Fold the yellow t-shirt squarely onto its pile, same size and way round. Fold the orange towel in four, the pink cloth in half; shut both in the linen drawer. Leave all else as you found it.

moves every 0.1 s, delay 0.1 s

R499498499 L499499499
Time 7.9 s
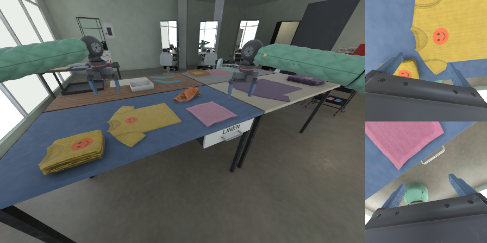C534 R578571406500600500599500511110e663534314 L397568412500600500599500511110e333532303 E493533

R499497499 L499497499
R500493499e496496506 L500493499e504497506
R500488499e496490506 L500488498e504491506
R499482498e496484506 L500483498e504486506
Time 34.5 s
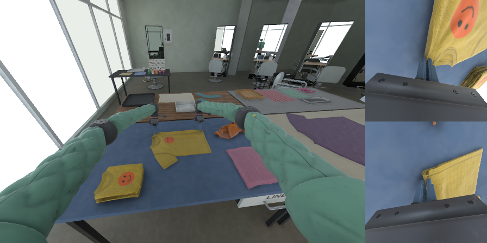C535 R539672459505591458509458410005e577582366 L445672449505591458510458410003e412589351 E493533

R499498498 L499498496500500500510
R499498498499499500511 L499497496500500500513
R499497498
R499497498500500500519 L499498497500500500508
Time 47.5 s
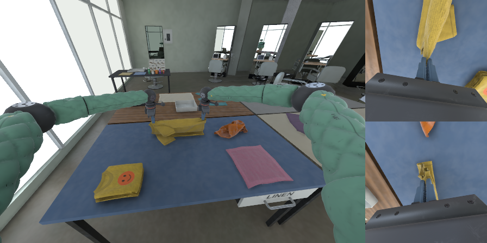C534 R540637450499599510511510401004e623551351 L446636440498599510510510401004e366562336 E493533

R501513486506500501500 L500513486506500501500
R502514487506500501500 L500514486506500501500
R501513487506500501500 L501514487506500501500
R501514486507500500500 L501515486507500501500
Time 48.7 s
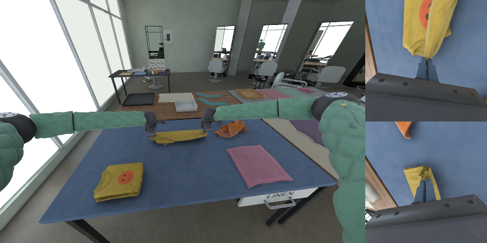C534 R542656434496593535510536407003e638557342 L447656423496593536510536407004e354568328 E493533

R501513486504500500500 L501514486504500501500
R501514486504500500500 L501514486503500500500
R502514486503500500500 L501514486503500500500
R501513485 L501514485
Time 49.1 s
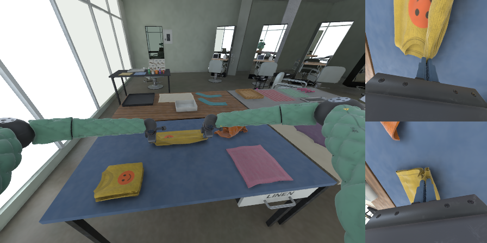C534 R543663428496591541510541409003e641561340 L448663418495591541509541409004e352572326 E493533

R501512486 L500513486
R500509489 L500509489
R500507492e495503504 L500506492
R500503495e495501504 L499503495
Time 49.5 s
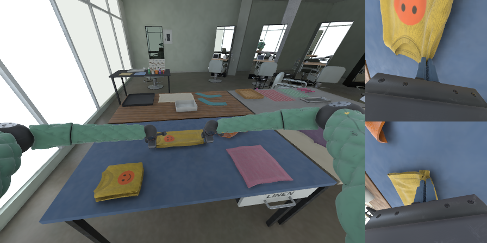C534 R543669423496591542510542410003e643565339 L449668413495591542509542410004e350576325 E493533

L499501497
hold
R500498499
hold
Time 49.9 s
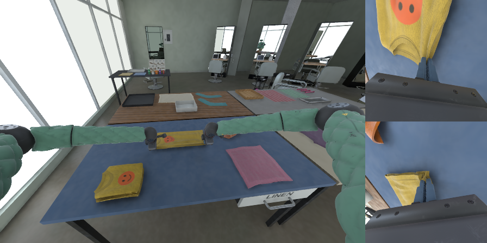C534 R543671422496591541510542410003e643565339 L449671412495591542509542410004e350577325 E493533

hold
L499498499
R499497499
L499498499
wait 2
R500498498500500500510 L499498498500500500510
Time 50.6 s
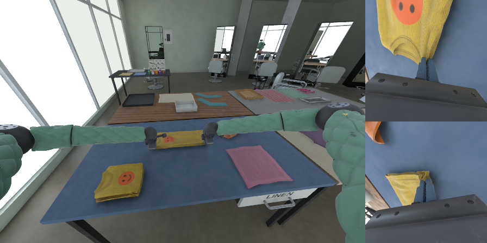C534 R543671422496591541510542410003e643565339 L449671412495591542509542410004e350577325 E493533

R500498498501500500512 L500498498500500500512
hold
R499499499500500500508 L500499499500500500508
L500499499
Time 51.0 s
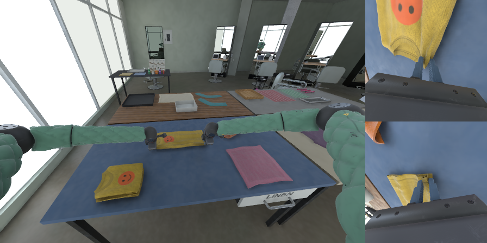C534 R544671422496591542510542410015e643565338 L449671411495591542509542410016e350577325 E493533

R499498498
R499498498501500500500
L499498498
hold
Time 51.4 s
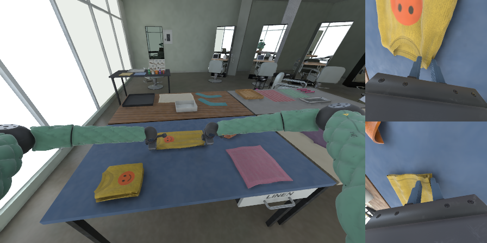C534 R543671421495591542510542410023e644565338 L449671411495591542509542410024e350577325 E493533

hold
hold
R500495497 L500496497
R500491494500500500504 L500492495501500499504
R500486492 L500487493
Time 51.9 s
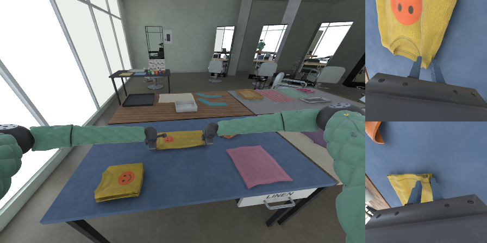C534 R543670421495590542510543410023e644565338 L449670411495591542509542410024e350577325 E493533

R500483491499500500507 L501484492500499500507
R500482494499501500500 L501482494500499499500
R500482497498503501507 L501482495499498498506
R499480500495507502500 L501480495498493497500e504493504
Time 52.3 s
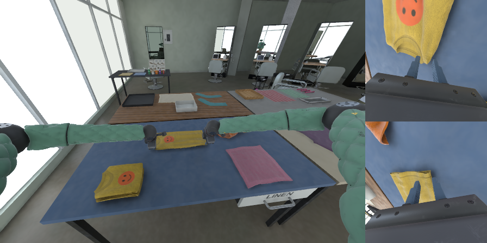C534 R544664419495591542509542410030e646563336 L449664409496591542511542410031e348574323 E493533

R499478503492511502506e489491509 L503478496497489496506e505495505
R498477506491513503500e486490511 L505477497496487494500e507497506
R497476508490513503506 L506477498495487494507
R497478509490514503500 L507478498496487494500
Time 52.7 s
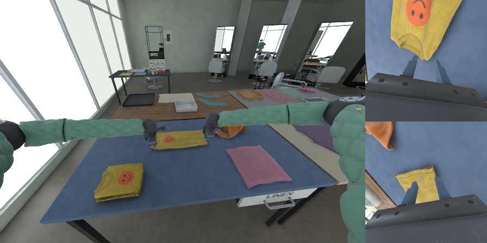C534 R544655420497594533494533406043e645558337 L451655407496593537526537411043e348571324 E493533

R497480510491514503500 L508480499496487494500
R496481511492514503500 L507482499496486495500
R495484511493514502500 L506484500497486495500
R493485513494515501500 L506486500498486495500
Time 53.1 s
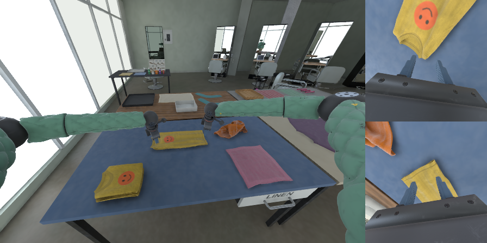C534 R543647425498598519473518406049e641555340 L454647407497595530547528416050e350569325 E493533

R491486516494515500500 L506487501498485496500
R489486518494516500500 L507487502497485496500e512499510
R488488519494516501500e468498520 L507488503497485495500
R487489520494515501500e467501520 L507489503498485495500
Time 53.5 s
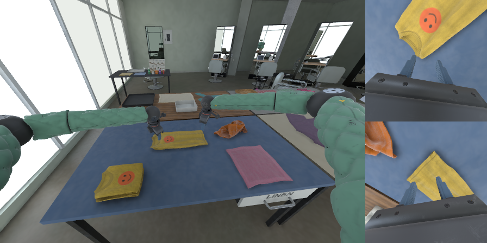C534 R539641432500599510451509413049e633554346 L457641408497597526566521428050e353568327 E493533

R487490521494514500500e465504520 L507491503498486496500
R489492517495512500500e468506518 L505492503498488497500
R492495512497509500500 L503496501498492498500
R495496506 L502496500499496498500
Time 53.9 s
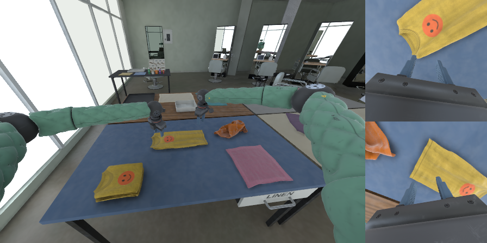C534 R534637441500600501434500425049e622552352 L460638409498598522581515443050e356568329 E493533

R498498500500501500500
hold
hold
R491500502500504500500 L506500500500497500500
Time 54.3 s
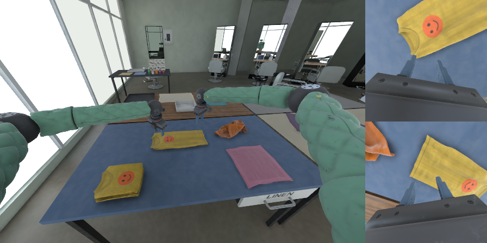C534 R533637443500600499431499428049e620553353 L461637410499598521583513446050e356568329 E493533

R481502505499508499500 L514502502500493499500
R471504508498511499500 L522504504499488498500
R465505510498515498500 L525506505499485497500
R464506510497516498500 L527507505499484497500
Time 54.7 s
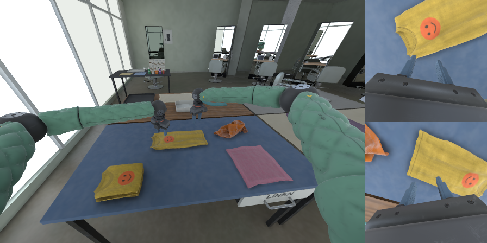C534 R526639446500600498423499436049e612554357 L467639411498598520589511455050e361570333 E493533

R465507508497516498500 L526507504499483497500e529512517
R468508507498517498500 L524508503499484497500e527511515
R470508505498517499500 L522509503499484497500
R474509504498516499500 L520510503499484497500
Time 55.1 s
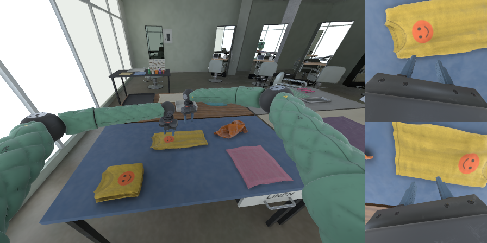C535 R511643450502600493410499457049e596557363 L478643413498599517597506478050e371574339 E493533

R477511503498516498500 L518511503499484497500
R479512501497517498500 L516512502499484497500
R482512500498515499500 L512512503500485498500
R483512498499509499500 L512513502500491498500
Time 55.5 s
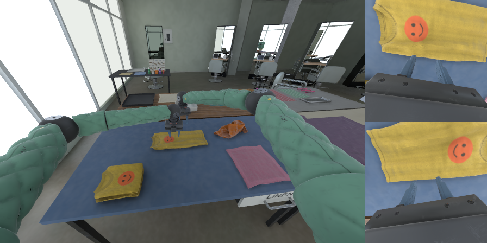C535 R501648452502599488402500481049e583561366 L486648414498599515600502502050e379579342 E493533

R486514497 L510514502500497499500e515512505
R487515496 L510515502e515510505
R488517496 L509517502
R490519496 L507519501
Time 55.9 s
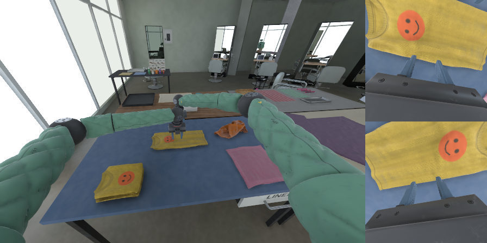C535 R494655451502599486401500489049e577566367 L491655416498599514599500511050e384583344 E493533

R492519496 L505519501
R495515497 L503515501
R497511496 L502511500
R499505497 L501505499
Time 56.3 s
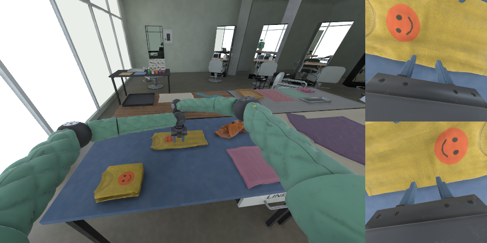C535 R491663450502599486401500489049e573571367 L494664417498599514599500511050e387588344 E493533

hold
hold
hold
R499500499 L499500499
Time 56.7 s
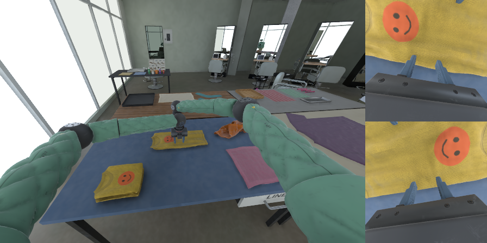C535 R491665450502599486401500489049e573572368 L494665417498599514599500510050e388589344 E493533

R499503499 L499503498
R500506499 L500506497
R500507499 L500508497
R499508499 L500508498
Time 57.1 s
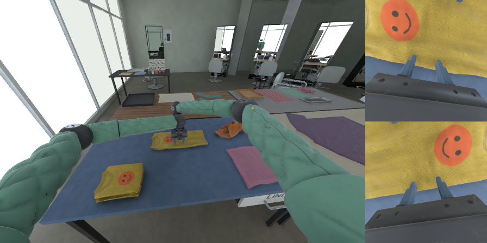C535 R490667450502599486401500489049e572573368 L494668416498599514599500510050e388590344 E493533

R499509499500501500500 L499508497e507505502
R500507499 L500506497e506505501
R500504498 L500504498500499500500
hold
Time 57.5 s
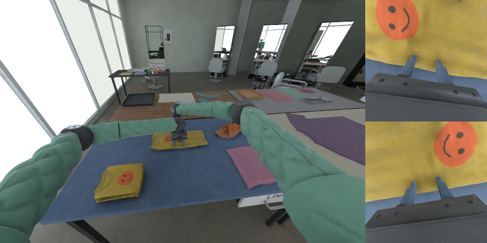C535 R490672450501599486401500490049e571575367 L494672416498599514599500511050e388591344 E493533

L500500499500500500500
L500499499
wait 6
R501499499 L500500499
R501501499 L500501499
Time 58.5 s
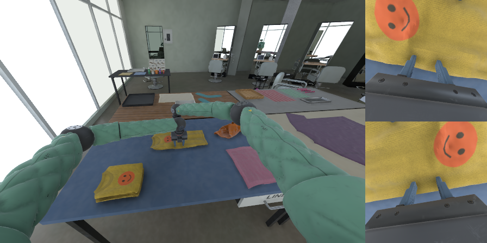C535 R490672450501599486401500490049e571576367 L494672416498599514599500511050e388592344 E493533

R500502498 L500501499
R500502498 L500501499
R500502499 L500501499
R500502499
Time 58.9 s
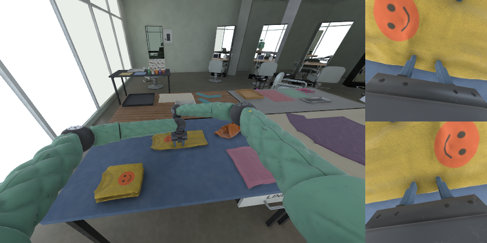C535 R490673450501599486401500490049e571576367 L494673416498599514599500511050e388592344 E493533

R500501498500500500495 L500500499500500500494
R500502498 L500501500
L500501500
L500501499
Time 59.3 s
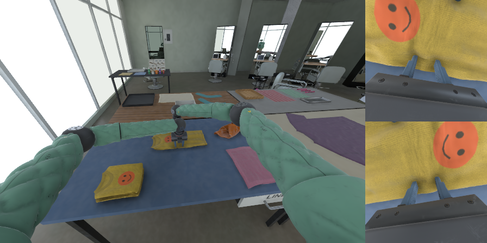C534 R490674450501599486401500490045e570577368 L494674416498599514599500511044e389593344 E493533

R500501498500500500494 L500501499500500500496
L500501499
R501502499 L500502499
hold
R500502498500500500495 L500501499500500500494
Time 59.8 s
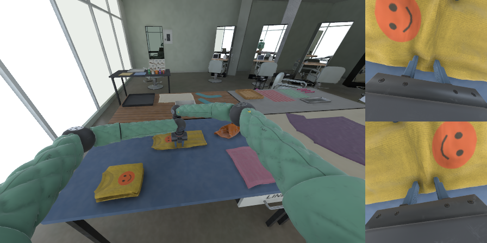C534 R490674450501599486401500490039e570577368 L494674417498599514599500511040e389593344 E493533

hold
L500502499
hold
R501502499500500500495 L500502499500500500495
hold
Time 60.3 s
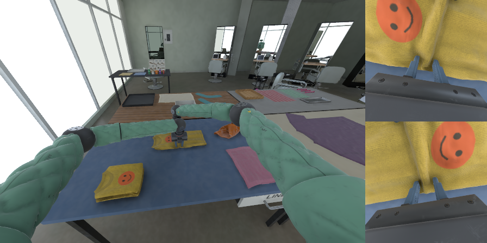C534 R490674450501599487401500490034e570577368 L494674417498599514599500511035e389593344 E493533

L500501499
hold
R500502498500500500494 L500502499500500500494
hold
hold
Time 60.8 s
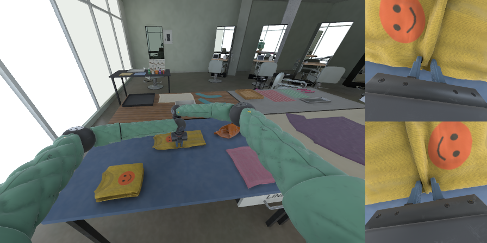C534 R490674450501599487401500490024e570577368 L494674417498599514599500511025e389593344 E493533

L500501499
R501501499500500500495 L500501499500500500495
R501502498
hold
L500502499
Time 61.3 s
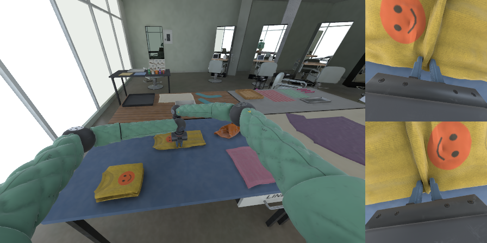C534 R490674450501599487401500490020e571577368 L494674417498599514599500511020e389593344 E493533

R500502499500500500494 L500502499500500500494
hold
hold
hold
